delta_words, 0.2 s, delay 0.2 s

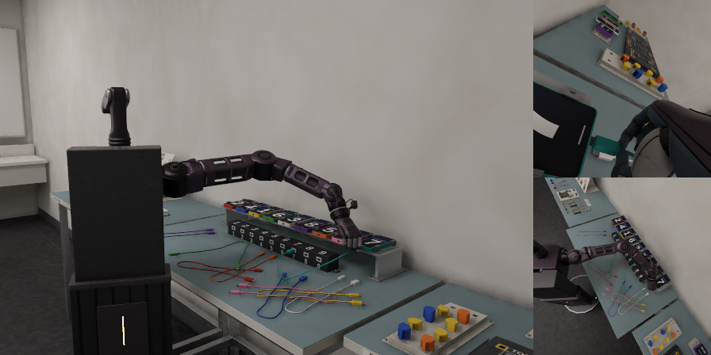R 282 478 1374, 8 100 3, 36 0 -93, 0, tips 12 32 90, 16 43 91, 6 38 53, -8 36 47, -18 35 43. Base. Camera 569, 0 17 99, 100 -1 0

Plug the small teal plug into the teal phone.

R right 3 down 1 away 4 tipaway 0t505514491i503486490m500500500r500499500l500500500 B500500500
